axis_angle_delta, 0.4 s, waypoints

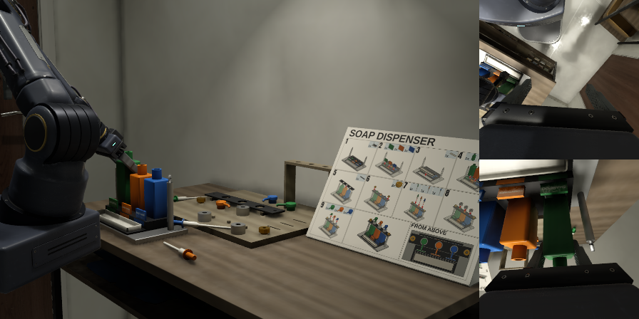R 501 -61 922, 62 -33 -71, 48 88 0, 49. L 311 231 1123, 0 0 -100, 0 100 0, 110. Base. Camera -790 -903 1192, 92 37 -16, 37 -93 0

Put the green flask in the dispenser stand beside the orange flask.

right position: 0.0 0.0 -1.0; gripper: 4.5
left position: 0.0 0.0 0.0; rotation: 0.71 -0.71 0.00 0.1
base: 0.0 0.0 0.0
